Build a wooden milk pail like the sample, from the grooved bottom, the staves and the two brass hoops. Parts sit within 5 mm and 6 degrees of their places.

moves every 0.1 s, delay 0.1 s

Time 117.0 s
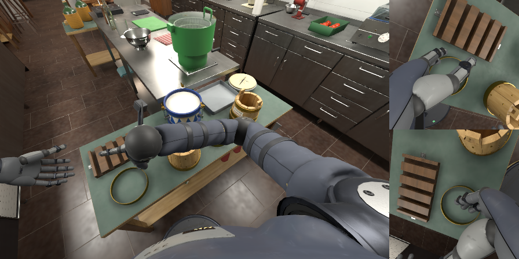C553 R441605302410544504542583536096t515488623i521606624m504606625r487607622l472604602e539594317 L402605296584545531552417480049t570417590i534357597m506349605r478365607l452391596e377593201 E486553

Lt498496498r499487486l499486487
Lt498498499l501496495
Rt509506502i501505498m500502500 Lm500499499
Rt535528501i504516492m500513498r499506498l499501499
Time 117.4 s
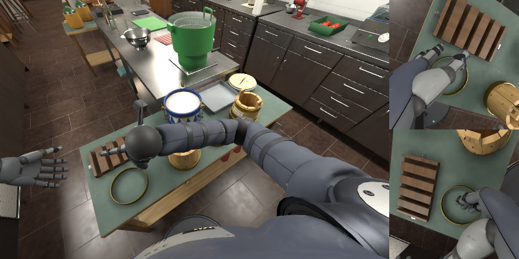C553 R441605302410544504542583536096t517489623i521606624m504607625r487607622l472604602e539594317 L402605296584545531552417480049t568413587i534354593m505343597r478355597l451378585e377593201 E486553

Rt555561487i509531480m501530490r496520491l494506496
Rt545586466i512535472m501540480r493531483l488511492
Rt522570465m502533478r492528481l483517483
Rt499542476m501521482r494520482l486515483
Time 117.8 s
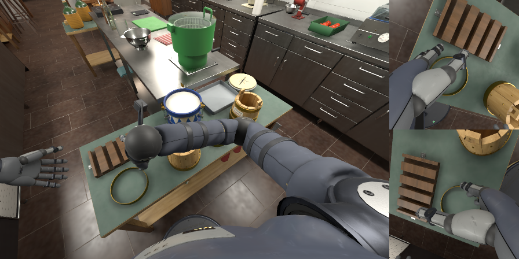C553 R441605302410544504542583536061t576569598i533642599m505647608r481636606l461614595e539594317 L402605296584545531552417480049t568413587i534354593m505343597r478355597l451379585e377593201 E486553

Rt495516490i501504494m501510490r496511487l490510487
Rt495508496
Rt497504497i500499501m500497503r500496505l498501498 Li500502503m500504505r500499499l500499499
R499506500500500499500i499492509m500488513r502486515l501492508e501494504 L502506500500499500500i498510511m500513514r501508508l502506506
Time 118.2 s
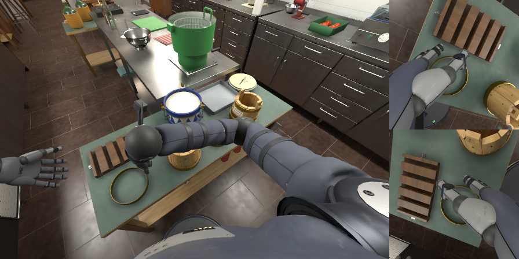C553 R441605302410544504542583536048t569587587i534643597m506656599r477646595l451623584e539594318 L402605296584545531552417480049t568413587i534354594m505344598r478355597l451379585e377593201 E486553

R497515500499499499500i499491509m500489512e503491506 L504516500500498499500i498511512m500514515r501509509l502507507
R494531501m500493506r501490509l501494505e506501501 L507532500500498499500i499510510m500513512r501510509l502508508
R492546500500498500500i499494504m500495503l501496503 L510547499499498500500l501505504
R492558499500497500500t500501500i501507493m500507492r500500499l499506494 L510557500500498500500i499505504r500505504l501504503
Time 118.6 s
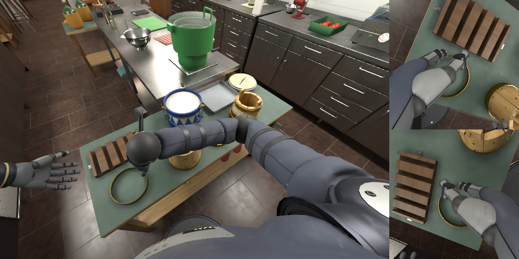C553 R438617302411545502543583536033t568587586i532631610m506640616r479632610l454611596e541594317 L405617296583544533552416481035t568413587i533366606m505360614r479365607l454387594e382599197 E486553

R492563499t498502500i501505495m500505494r500497502l499504495 L510563500500498500500i500499499m500501501r500501501l499500500
R494562499t496503499i500502497m500502497r501493505l499502497 L508563500t499499500i500501500m500503502r500503502l500502502
R496558499t496503499i500497502m500497501r501491506l500498501 L505558500500499501500t501500500i500502501m500500501l500501501
R499544499t496503499r501491505 L502544500
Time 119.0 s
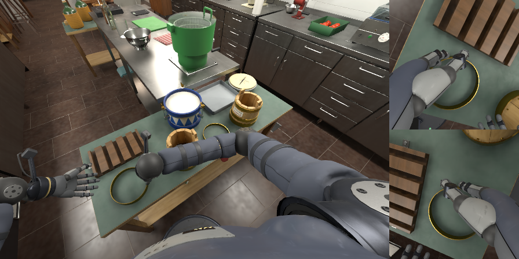C553 R435644302411545500542583536030t565590586i532630610m506639617r480626614l454611596e543604311 L408644296583544535552416482032t568412587i532368608m505362616r479369610l454389596e391607194 E486553

R500528499t496503499m500501498r501492504 L501528500t501500500m500499499
R501514500t497502499i500502498m500502498r501491505 L500513500
Rm500502498r501490505l500502497
Rt498501499i500502497r501491504
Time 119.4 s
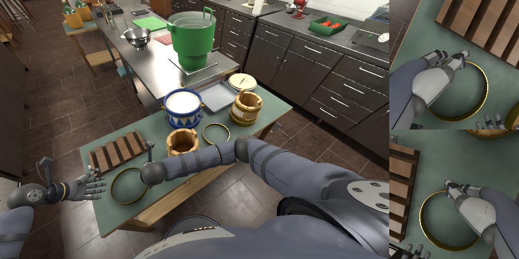C553 R435651302411545500542583536024t562593585i532628612m506636619r481615620l454609597e544606308 L409651296583544535552417482032t569412587i532370609m505361615r479369610l454389596e393609194 E486553

Rm500503497r501493502
Ri501503496r501494501l499503497
Ri501504496m500504496r501494501
Rt499500500i501504496m500505495r501494502l499504496 L500500500
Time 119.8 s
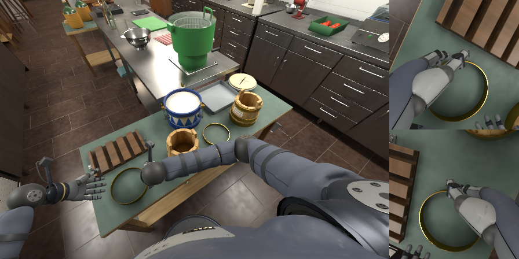C553 R436651302411545500542583536023t560594584i532628612m506635620r482606622l455609598e544606308 L409651296583544535552417482032t569412587i532370609m505361615r479369610l454389596e393609194 E486553

Ri500505495m500505495r501493502
Rm500505495l499504496
Rm500505495r500496500
Ri501504496m500505495r500496500
Ri501504496r500496500
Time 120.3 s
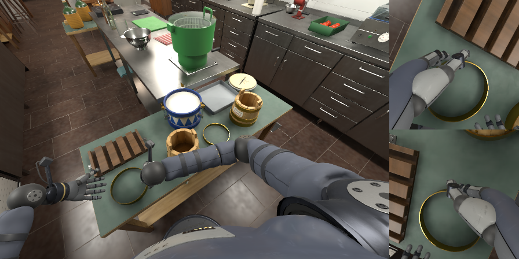C553 R436651302411545500542583536025t559594584i532629611m506638618r483597624l454611596e544606309 L409651296583544535552417482032t569412587i532370609m505361615r479369610l454389596e393609194 E486553

R500504500500499500500i501504496r501495501 L500503500
R499508500m500504496r501495501l499503496 L500508500
R499514500m500504496r501495500 L501514500
R499518500m500504496 L501518500
R499517500501500501500i500504496m500504495r500497500 L502516500
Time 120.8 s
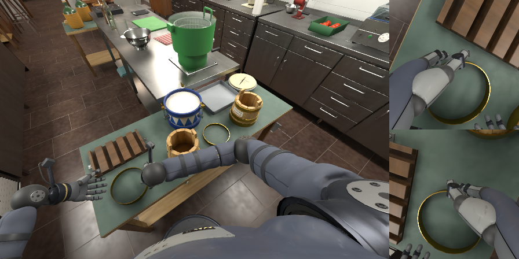C553 R435656301411545499542583537026t559594584i532630610m506638618r484590625l454611596e544608307 L409656296583544535552417482032t569412587i532370609m505361615r479369610l454389596e395611194 E486553

R498511499r500496500 L504512500
R495506498500500500500m500505495r500496500 L506507501
R492502498i501504496r500496500l499503497 L508502502
R492500499r501496500 L508500502
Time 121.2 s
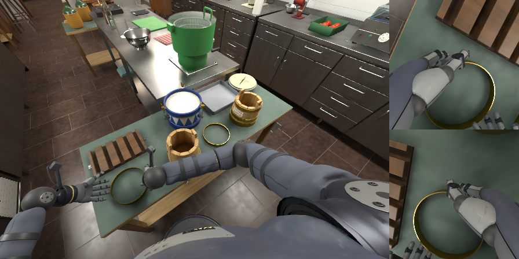C553 R433660301410544500541583537026t559594584i532631610m506639617r484586624l454611596e541609305 L410660297582544535552417482032t569412587i532370609m506361615r479369610l454389596e396612195 E486553

R492500499 L508500502
R494495499m499502498r501497500 L506495501r500500501
R496488500m499500499r500498500 L504488501m500502502
R497476500i500503497m500499500r500498500 L503476501r501503503
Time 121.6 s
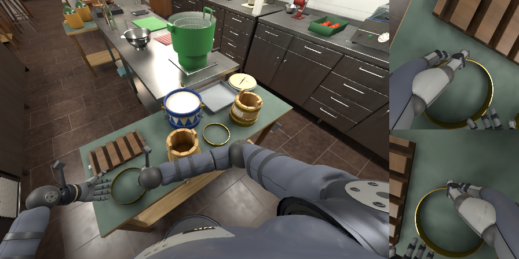C553 R431659301411546500542582537029t559594584i532631609m506644613r485582624l454612595e539609306 L413659297582545535553417483034t569412587i532370609m505358613r478366608l454389596e396612195 E486553

R498464499m500498501r500496500 L503465500m500504504
R499455499m500498501 L502456500m500506504r501505503
R498451499m500498501r500497499 L502452500m500506505r501505504
R500449501m500498501r500497499 L504451502m500506504r501505503
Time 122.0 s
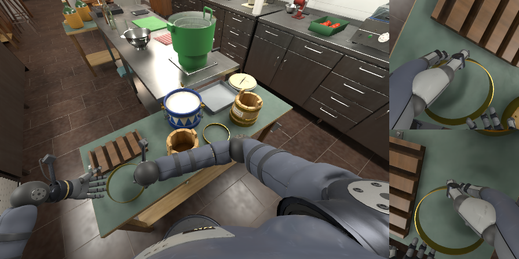C553 R431644301411546500542583537029t559594584i532631610m506644612r485579624l454612595e538603310 L412643297582546535553417483033t569412587i532370609m506359614r479367609l454389596e391608195 E486553

R502449502m500498501 L507451504m500506504
R509452506m500498501r501497500 L514452508
R516455510i501503496m500498501r501497500 L521455512m500506504r501504503
R524462515m500498501 L529462517
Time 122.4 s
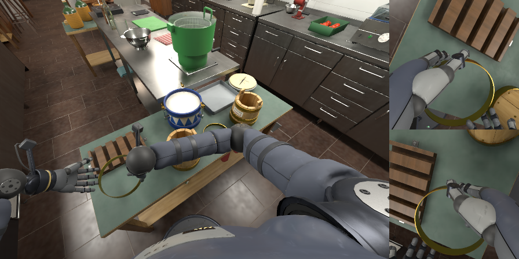C553 R435624303411546500543582537029t559594584i532631610m506644612r486575624l454612595e540595317 L416624299582546535554417483033t569412587i532370609m506360614r479369610l454389596e385604202 E486553

R530469519m499498501r500498499l499502497 L535470521
R535478523m499498501 L540478524r502504503
R538484525i500504496r500498499 L543485525m499506504
R539488525m500498501r500497500l500503497 L544489526m499506505
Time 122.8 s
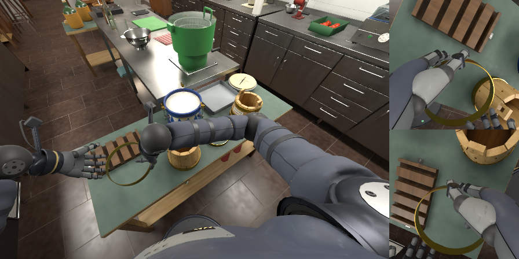C553 R448613312411546500543582537030t559594584i532631609m506645611r486573623l453612595e555590321 L430612308582546535554417483032t569412587i532370609m506360615r479369610l454389596e383606220 E486553

R539489525m500498501r500497500 L544490526
R540490525 L544491526
R540490525m500498501r500499499 L544491526
R539491525 L544491526
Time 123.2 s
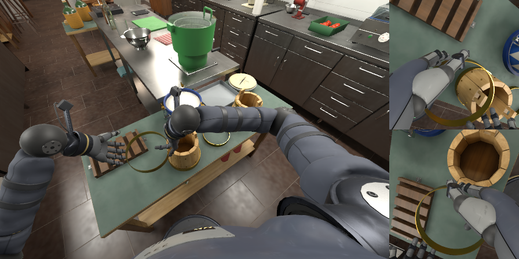C553 R466609323411546500543583537030t559594584i532632609m506646611r486570623l454612595e576585320 L447609319582546535553417483032t569412587i532370609m506360615r479369610l454389596e391611241 E486553

R539491525r500499499 L544491526r501503502
R539490525i501504496 L544491526
R539490524r501498500 L544492526r501502502
R535497522t509494503i500501499m500494504r496539500l500500499 L540498523
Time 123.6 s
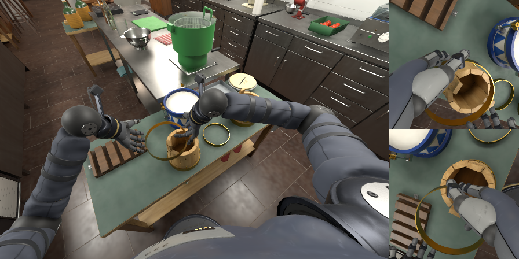C553 R483605334411546500543583537031t559594584i532632609m506646610r486569621l454612595e594579315 L464605330582546535554417483032t569412587i532370609m506360616r479370611l454389596e404611260 E486553

R529506518i500500499m500493505r493561490 L533506519
R517512511t507496502m500492505 L522512512m499506503
R506514504t503498501 L511514506
R499510500t501499500m499492504r499509494l499502498 L504510501
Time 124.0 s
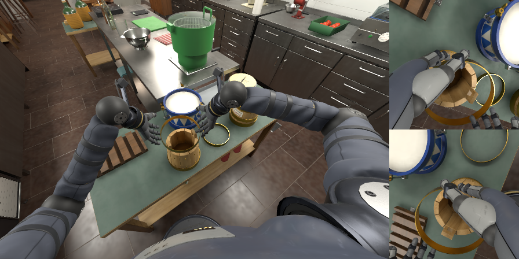C553 R494609341411546500542583537035t568588587i532629611m506647610r480625614l455610597e601578309 L475609337582546535554417483032t569412587i532370609m505361615r479369611l454389596e410612264 E486553

Ri500501499m499489506r499506496 L502504500r500502502
Ri500503497m499488508r499506496l499502498 Lr500502501
Ri500501497m499487509r500506495 Lm501505503
Ri501503495m499488509r500507495 Lr501502501
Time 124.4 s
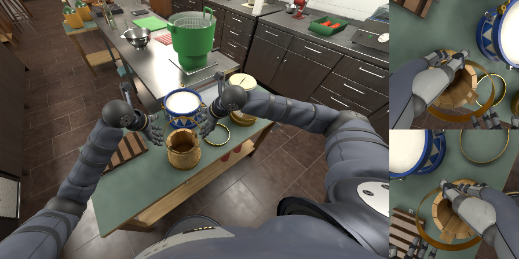C553 R495611341411545500542583537035t568587587i532630611m506646608r479628613l454610597e602578309 L476611337582545535553417483032t569412587i532370609m504362615r479369611l454389596e411613263 E486553

Ri501502495m499487510r500507494 Lm501504504
Ri500501498m499486511r500508494 Lm501504504r501501501
Ri500499502m498485512
Rm498483513r500508493 L501499500m502504503
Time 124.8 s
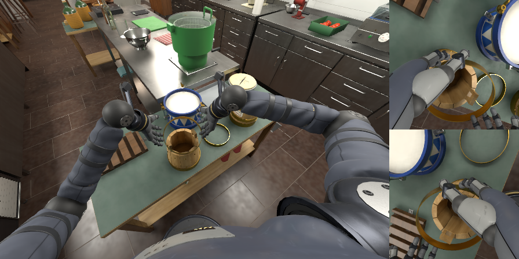C553 R494611341411545500542583537037t568587587i532632606m506646608r479629612l454610597e602578309 L476611337582545535553417483032t569412587i532370609m505361616r479369611l454389596e411613263 E486553

R498492498m498480515r500508493 L501493500
R497484497m498478516r500509493 L500485499r501501500
R490476494499499501500m498477516r500511492 L493476496499500499500
R481471490497499500500m498475517 L485470492498500498500
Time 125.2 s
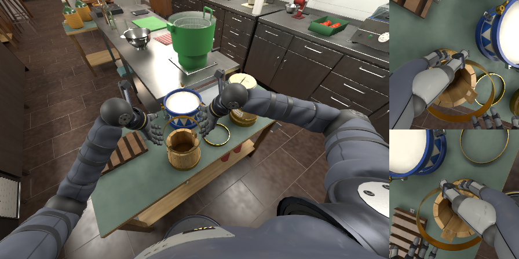C553 R494607341411545501542583537036t568587587i532631609m506646610r479627612l454610597e601577311 L476607337582546535553417483032t569412587i532370609m505361616r479369610l454389596e410611266 E486553

R472476486496499500500m498475516r500512490 L475477488497501498500m501504502e476486499
R466488483495499499500r501511491 L465490484496500498500m500498498r499499500e464486487
R462499481495499499500m501509495r501500500 L461499481496500498500m499496497e458486477
R462504480495500499500m501517490r500494506 L462504480495501498500e461488471
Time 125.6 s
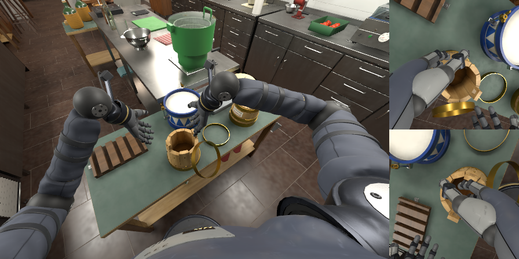C553 R482599335411546497543585532024t568587587i532631609m504621626r479640603l454610597e587577319 L464599331583545533551415488031t569412587i532370609m507364617r480369610l454389596e397605262 E486553

R463505481495500499500m501516490r500492507 L463506481495501498500e469491470
R464506481495500498500 L464507482495500499500
R464507481495500498500 L464507482495500499500
R463506482495500499500m500501499 L463507481495500499500e471483466
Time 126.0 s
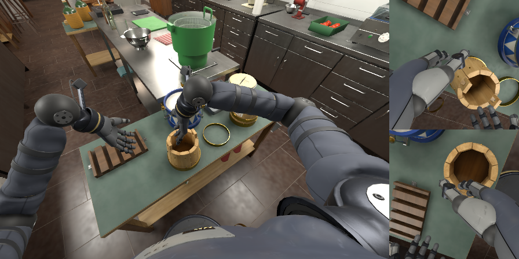C553 R466601326412548493545586526032t568587587i532631609m505638616r479632610l454610597e569579324 L448602323584546529549413494032t569412587i532370609m506361616r479369610l454389596e386602248 E486553

R462506482495500499500 L462507481495500498500e471479464
R463507481496500498500 L462507481495500498500
R464507481496500498500 L463507481495501499500
R464508481495500499500 L464509482495501499500
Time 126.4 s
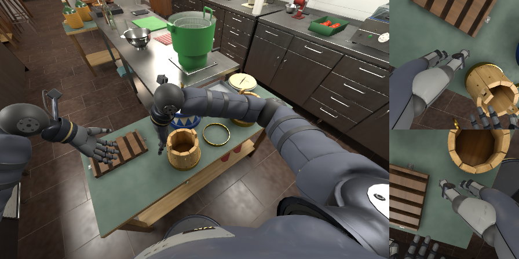C553 R450605318414549490547586520033t568587587i532631609m505639615r479632610l454610597e552581325 L432605315585545526547412500032t569412587i532370609m506361616r479369610l454389596e376595233 E486553

R465513482495500499500 L466513483495500499500
R467519483495500499500 L467518483496500499500
R472524486496500499500 L470525485496500499500
R476530488497500499500 L475531487496500499500
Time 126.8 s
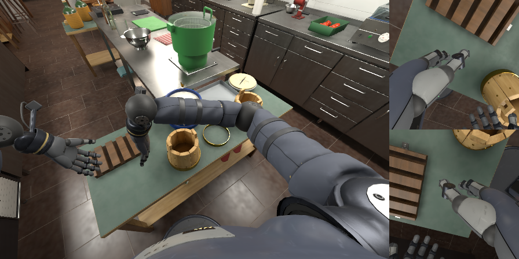C553 R435611310414550486548587513033t568587587i532631609m505639615r479632610l454610597e537585322 L417611307586546522545411506032t569412587i532370609m506361616r479369610l454389596e372590221 E486553

R483536491498500500500 L483536491
R489540494498500500500 L489540494498500500500
R495542497 L495542497
R498542499 L498543499
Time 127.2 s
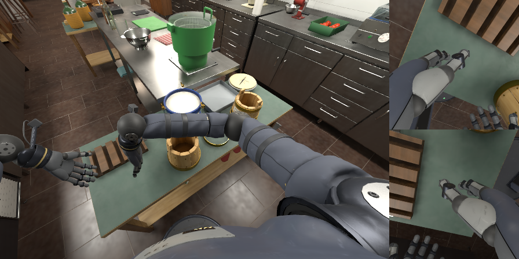C553 R428627307415550484549587511033t568587587i532631609m505639615r479632610l454610597e533592317 L410627303587545521544411509032t569412587i532370609m506361616r479369610l454389596e373592215 E486553

R500542500 L500543499
R501542500 L500542499
R501540500 L500540500
R501537500 L501538500
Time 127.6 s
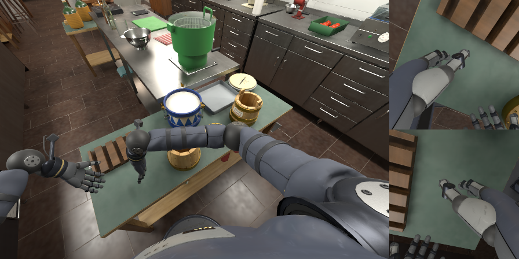C553 R427646307415550484549587511033t568587587i532631609m505639615r479632610l454610597e534599313 L410646303587545520544411509032t569412587i532370609m506361616r479369610l454389596e378599214 E486553

R500529500 L500529500
R500519500 L500518500
R501512500 L500511500
R501509500 L501509500
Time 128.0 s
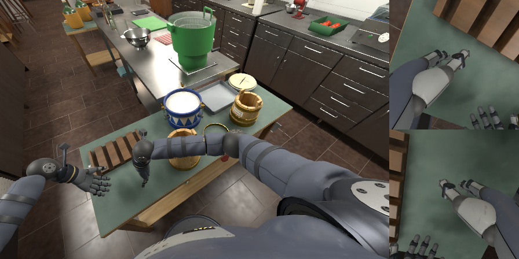C553 R427657307415550484549587511033t568587587i532631609m505639615r479632610l454610597e534602310 L410657303587545521544411509032t569412587i532370609m506361616r479369610l454389596e380602215 E486553

R501506500 L500506500
L500502500
R500500500
hold
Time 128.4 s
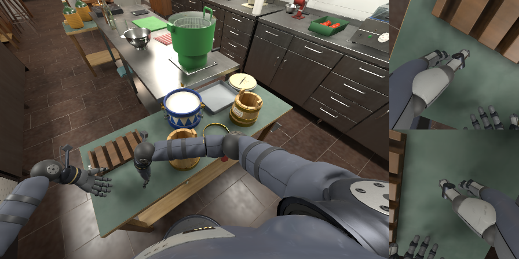C553 R427659307415550484549587511033t568587587i532631609m505639615r479632610l454610597e534603309 L410659303587545521544411510032t569412587i532370609m506361616r479369610l454389596e381603215 E486553

hold
hold
hold
hold
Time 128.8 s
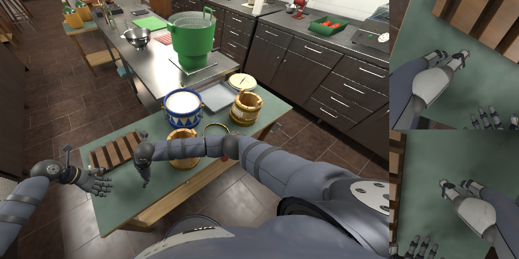C553 R427659307415550484549587511033t568587587i532631609m505639615r479632610l454610597e534603310 L410659303587545521544411510032t569412587i532370609m506361616r479369610l454389596e381603215 E486553

hold
hold
hold
hold
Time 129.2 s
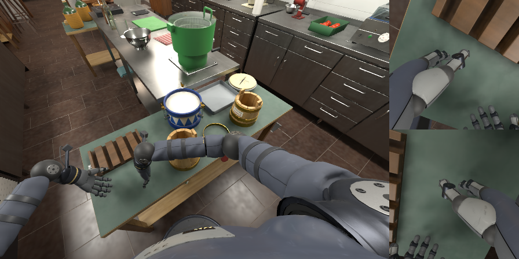C553 R427659307415550484549587511033t568587587i532631609m505639615r479632610l454610597e534603310 L410659303587545521544411510032t569412587i532370609m506361616r479369610l454389596e381603215 E486553

hold
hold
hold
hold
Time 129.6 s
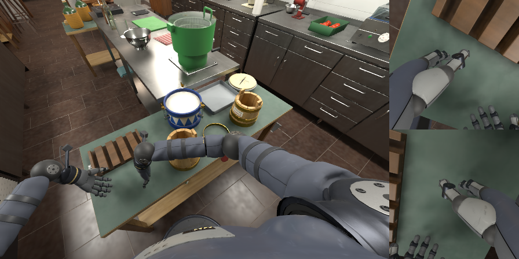C553 R427659307415550484549587511033t568587587i532631609m505639615r479632610l454610597e534603310 L410659303587545521544411510032t569412587i532370609m506361616r479369610l454389596e381603215 E486553

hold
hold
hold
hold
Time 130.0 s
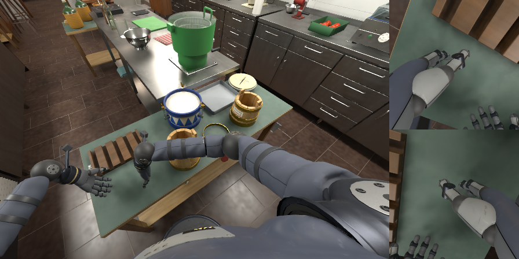C553 R427659307415550484549587511033t568587587i532631609m505639615r479632610l454610597e534603310 L410659303587545521544411510032t569412587i532370609m506361616r479369610l454389596e381603215 E486553

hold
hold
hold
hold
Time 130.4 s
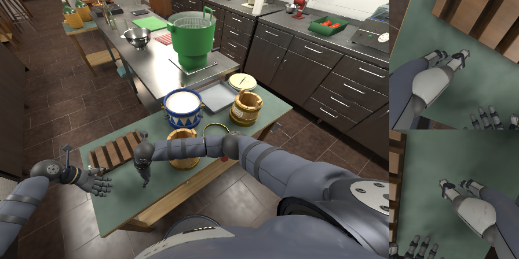C553 R427659307415550484549587511033t568587587i532631609m505639615r479632610l454610597e534603310 L410659303587545521544411510032t569412587i532370609m506361616r479369610l454389596e381603215 E486553

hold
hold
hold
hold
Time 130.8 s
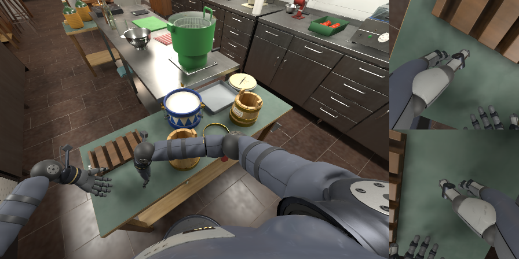C553 R427659307415550484549587511033t568587587i532631609m505639615r479632610l454610597e534603310 L410659303587545521544411510032t569412587i532370609m506361616r479369610l454389596e381603215 E486553

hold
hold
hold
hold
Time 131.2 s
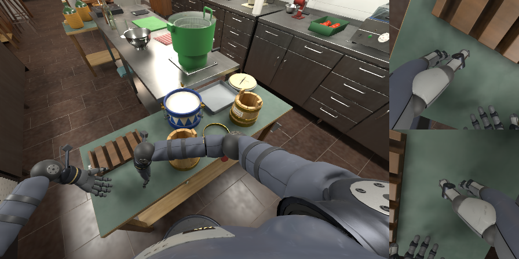C553 R427659307415550484549587511033t568587587i532631609m505639615r479632610l454610597e534603310 L410659303587545521544411510032t569412587i532370609m506361616r479369610l454389596e381603215 E486553

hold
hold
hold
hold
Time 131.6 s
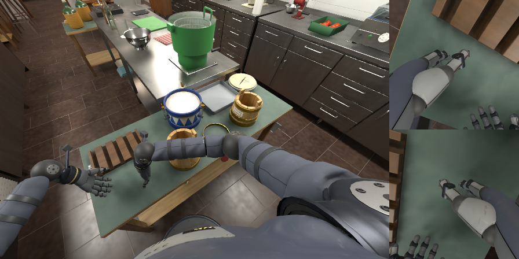C553 R427659307415550484549587511033t568587587i532631609m505639615r479632610l454610597e534603310 L410659303587545521544411510032t569412587i532370609m506361616r479369610l454389596e381603215 E486553

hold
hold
R501493500 L500493500
R501484500 L499484500
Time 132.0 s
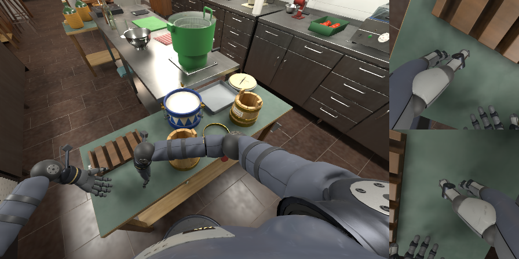C553 R427658307415550484549587510033t568587587i532631609m505639615r479632610l454610597e534602310 L410658303587545521544411510032t569412587i532370609m506361616r479369610l454389596e380603215 E486553

R502469500 L498470500
R503457500 L497457499
R504447501 L496446499
R505442501 L497442500
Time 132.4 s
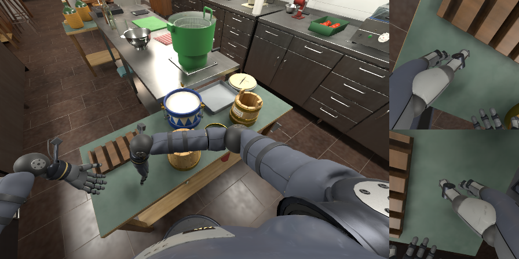C553 R429641307415550485549586511033t568587587i532631609m505639615r479632610l454610597e535596315 L408641303586546521545411510032t569412587i532370609m506361616r479369610l454389596e375596214 E486553

R508440503501500500500 L500441501501500500500
R514441505 L505441502502500500500
R525446508503499501500 L515446506503500500500
R537453513505499502500 L526452510505500501500
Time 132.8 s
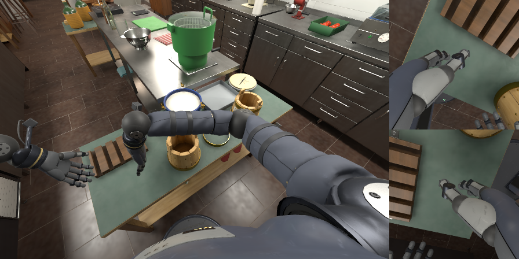C553 R435616309415550486549586513033t568587587i532631609m505639615r479632610l454610597e540585322 L411616304586546523545411508032t569412587i532370609m506361616r479369610l454389596e371588217 E486553

R548464518506499503500 L537463514506500502500
R555474521507499503500e555493505 L545473517508499502500
R559483522508498503500e562494499 L549482519508499502500
R560488522508498503500 L549486519509499502500
